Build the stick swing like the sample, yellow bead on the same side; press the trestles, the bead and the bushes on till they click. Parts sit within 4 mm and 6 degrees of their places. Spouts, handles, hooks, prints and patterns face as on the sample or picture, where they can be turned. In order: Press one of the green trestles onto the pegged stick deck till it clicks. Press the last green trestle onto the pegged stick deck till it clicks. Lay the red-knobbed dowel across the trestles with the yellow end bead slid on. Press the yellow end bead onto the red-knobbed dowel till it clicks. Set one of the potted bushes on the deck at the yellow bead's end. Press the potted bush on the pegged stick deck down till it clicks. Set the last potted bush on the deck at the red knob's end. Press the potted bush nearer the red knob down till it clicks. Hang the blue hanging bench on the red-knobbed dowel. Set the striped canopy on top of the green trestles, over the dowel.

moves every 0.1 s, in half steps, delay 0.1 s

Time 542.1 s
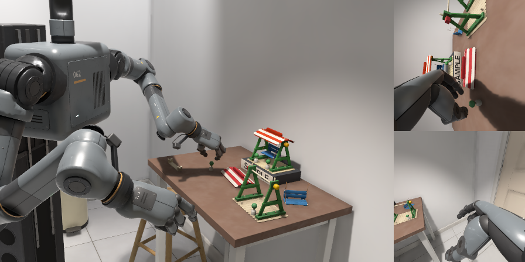C517 R492598414521577561595500468050t517501624i528592625m506544575r487540567e389608429 L521627586515578561403500523029t516476623i526431625m506430625r487460567e446557634

L500500500
hold
hold
L501512504
L503524510
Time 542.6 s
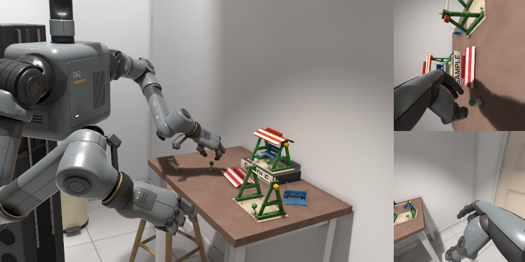C517 R492598414521577561595500468050t517501624i528592625m506544575r487540567e389608429 L521628586515578561403500523029t516476623i526431625m506430625r487460567e446556634

L504532512500502500500
L506534513
L504530512
L503524510499500498500
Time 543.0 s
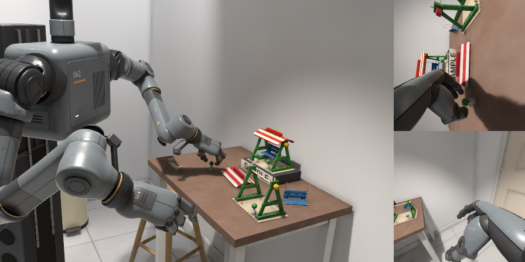C517 R492598414521577561595500468050t517501624i528592625m506544575r487540567e389608429 L522634589515578561403500524029t516476623i526431625m506430625r487460567e445559634

L502514506
L500506503
hold
hold
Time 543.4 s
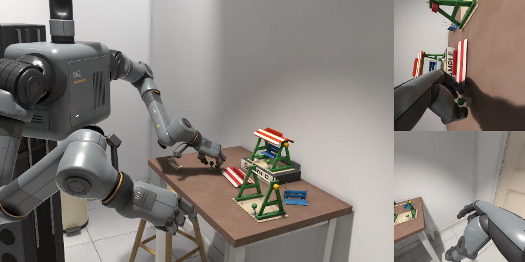C517 R492598414521577561595500468050t517501624i528592625m506544575r487540567e389608429 L522637590515578561403501524029t516476623i526431625m506430625r487460567e444560634

hold
Lt500495500i499506500m500505500
hold
Li499506500m500506500
Lt500496500i499506500m500506500
Li499506500m500506500
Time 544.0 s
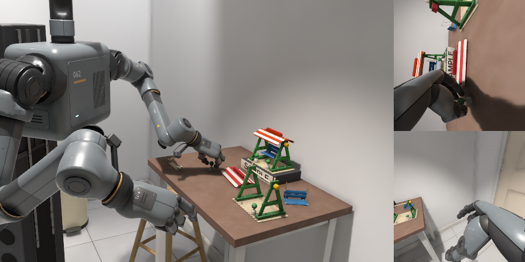C517 R492598414521577561595500468050t517501624i528592625m506544575r487540567e389608429 L522637590515578561403501524019t516472623i525436625m506435625r487460567e444560634

Lt500496500i499506499m500506499
Lt500498500m500506499
Lt500501500i500501500m500505500
Lt501498500i500501500m500499500
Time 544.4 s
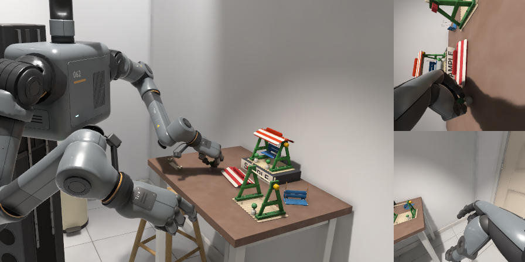C517 R492598414521577561595500468050t517501624i528592625m506544575r487540567e389608429 L522637590515578561403501524011t516470624i525442625m506442624r487460567e444560634

Lt501492498i500503499m500500499r500500499
Lt501492498r500500497
Li500504499m500502499
Lm500503499r500500497
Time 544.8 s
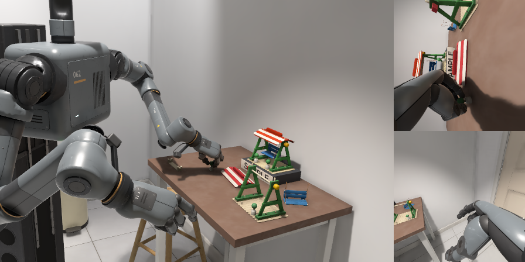C517 R492598414521577561595500468050t517501624i528592625m506544575r487540567e389608429 L522637590515578561403501524010t516469623i525441625m506442624r487460565e444560634

Lr500500497
Lr500499498
hold
Lr500499499
L500494497
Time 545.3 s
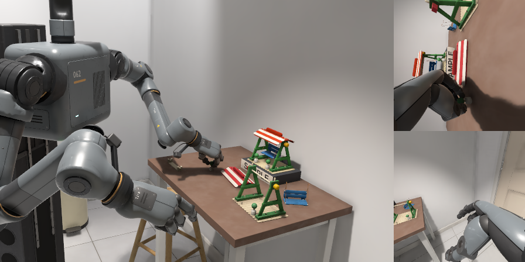C517 R492598414521577561595500468050t517501624i528592625m506544575r487540567e389608429 L522637590515578561403501524010t516469623i524442625m506443624r487459561e444560634

L499486493i500505498r500499499
L499482483500502500500r500500499
L501486469r500500499
L504490451501502502500t501493499r500500499
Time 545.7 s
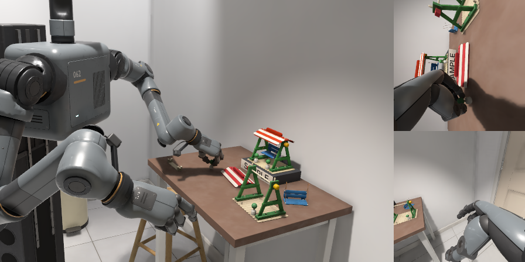C517 R492598414521577561595500468050t517501624i528592625m506544575r487540567e389608429 L522634587516578561403501525010t516469623i524442625m506443624r487458560e444560634

L505492432501504502500e528548475
L506488418501506502500
L511482407501506502500
L512478403498506501500r500500499
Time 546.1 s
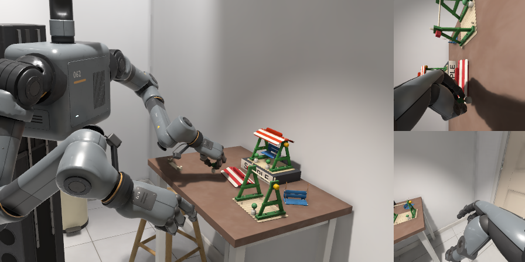C517 R492598414521577561595500468050t517501624i528592625m506544575r487540567e389608429 L524632572517578561404499528010t516469624i524442625m506443624r487458559e450570629

L514474399498506501500
L517474399500508500500t500492498e554548434
L520474400500508500500e556538430
L521474399498508501500e555532425
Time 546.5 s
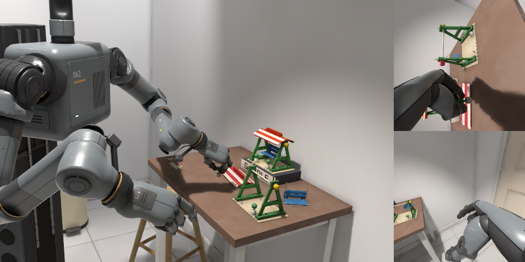C517 R492598414521577561595500468050t517501624i528592625m506544575r487540567e389608429 L527626550520578559405499533010t516469624i524442625m506443624r487458558e460583616

L523478400498508501500e553526422
L526484405497510500500
L530492412497510500500
L531504429497508500500
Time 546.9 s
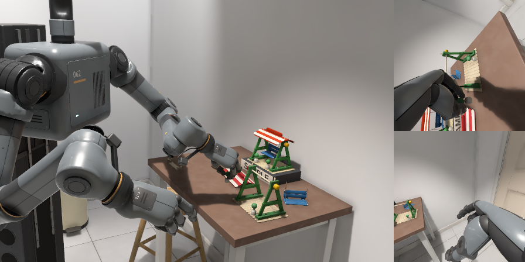C517 R492599414521577561595500468050t517501624i528592625m506544575r487540567e389608429 L533622529523579557408499539010t516469624i524442625m506443624r487458558e472589599

L530514451
L529524472499504498500
L528534488499506498500
L529538498497506500500
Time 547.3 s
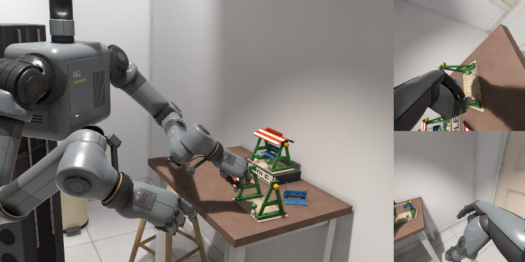C517 R492599414521577561595500468050t517501624i528592625m506544575r487540567e389608429 L540626519525579556409499542010t516469624i524442625m506443624r487458558e477590589

L526534507497504500500
L519524508
L509510505t502492498m500503499r500499499
L501502502
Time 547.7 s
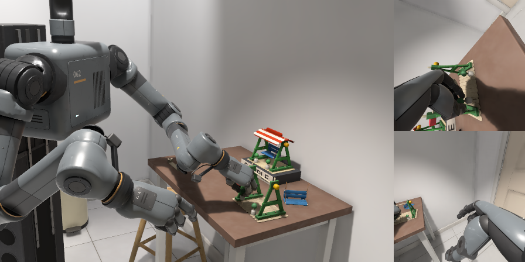C517 R492598414521577561595500468050t517501624i528592625m506544575r487540567e389608429 L545632520527579555410500544010t516469624i524442625m506443624r487458558e477590589

hold
hold
hold
L498504501
L496508501
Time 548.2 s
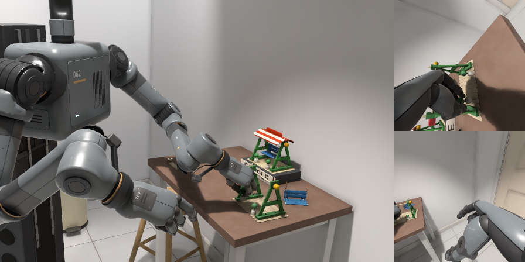C517 R492598414521577561595500468050t517501624i528592625m506544575r487540567e389608429 L545632520527579554410500544010t516469624i524442625m506443624r486457558e476590589

L497508500
L500506500
L500506500
L500506500
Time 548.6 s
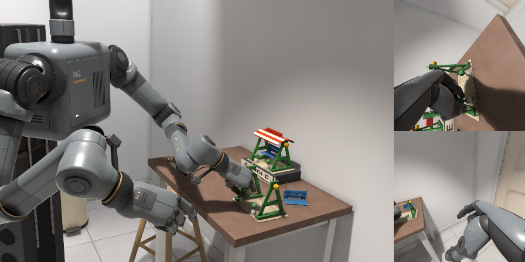C517 R492598414521577561595500468050t517501624i528592625m506544575r487540567e389608429 L544634520527579554410500544010t516469624i524442625m506443624r486457558e476591589

L500504500
hold
hold
hold
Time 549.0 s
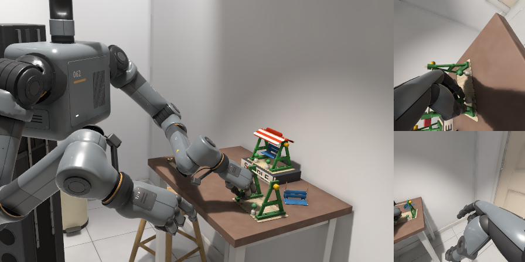C517 R492598414521577561595500468050t517501624i528592625m506544575r487540567e389608429 L544635520527579554410500544010t516469624i524442625m506443624r486457558e476591589

L500504500t501495499i500503499m500502499e504496502
L500506500t500499500i500501500m500501500
L500504500t500501500i500499500m500499500
Lt500501500i500499500m500498500
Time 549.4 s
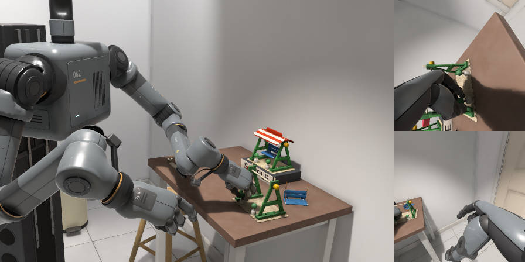C517 R492599414521577561595500468050t517501624i528592625m506544575r487540567e389608429 L544636520527579554410500544011t516470624i525441625m506443625r486457558e476591589

Lt500502500i500498500m500498500
Lt500502500i500497500m500497500
L498496501494500502500t500504500i501494500m500493500r500501502
L500492503489500506500t500501500m500494500r500501505
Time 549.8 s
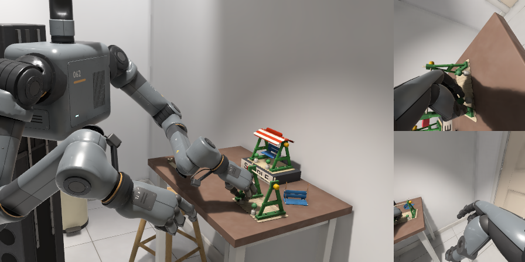C517 R492598414521577561595500468050t517501624i528592625m506544575r487540567e389608429 L544636520527580554410500544016t516472624i525439625m506440625r486457558e476591589

L500488503482500509500r500501505
L501486502476500512500r500501505
L500484503473500511500r500501504
L501482502475500510500r500501503
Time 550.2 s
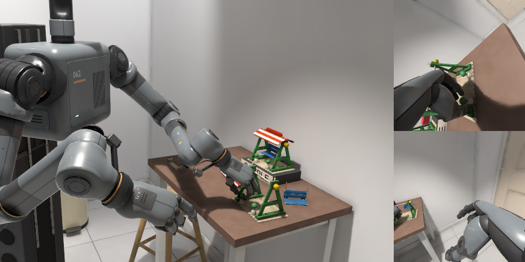C517 R492598414521577561595500468050t517501624i528592625m506544575r487540567e389608429 L544633520521589542410501544022t516473624i525434625m506435625r487459564e474590593

L500486503480500511500
L500492500486500508500r500500501
L500496500
hold
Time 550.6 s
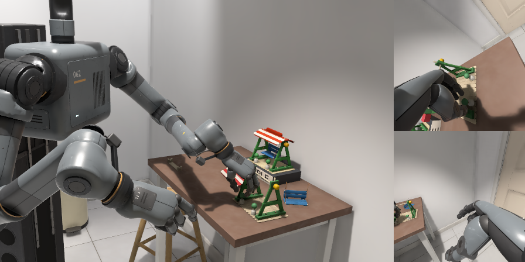C517 R492598414521577561595500468050t517501624i528592625m506544575r487540567e389608429 L544631520515594529410501544022t516473624i525434625m506435625r487460566e472590597

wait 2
Lt501493500i499506500m500505500
hold
Lt500493500i499507500m500505500
Lt500493500i499507500m500505500
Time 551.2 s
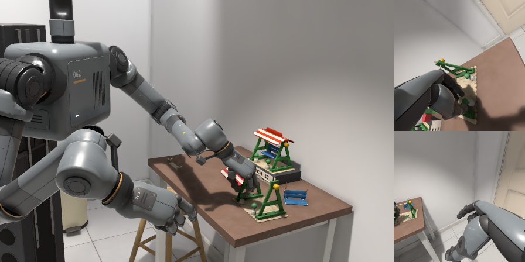C517 R492598414521577561595500468050t517501624i528592625m506544575r487540567e389608429 L544631520515594530410501544013t517468624i525439625m506438625r487460566e472590597

Lt500494500i499507500m500505500
Lt500493499i499507499m500505500
Lm500506500
Lt500495499i500503499m500502499
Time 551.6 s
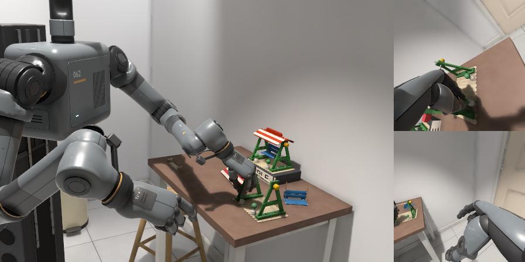C517 R492598414521577561595500468050t517501624i528592625m506544575r487540567e389608429 L544631520515594530410501544000t517460624i524447625m506444625r487460566e472590597

Lt502484494i499509496m500506496r500500498
Lt501490497i500506498m500502498r500500497
Lt501496499i500503499m500499500r500500497
L500504500499500498500t501497499m500499501r500500497
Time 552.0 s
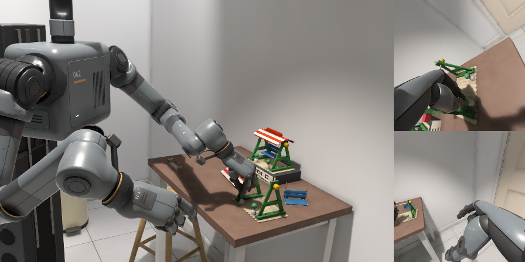C517 R492598414521577561595500468050t517501624i528592625m506544575r487540567e389608429 L544631520515594530410501544000t516457623i524448625m506448623r487460565e472590597

L501508502r500500497
L501514502r500499498
L500518500t503483493i499510496m500507496
L498524501t505471486i499517493m500513493r500499499
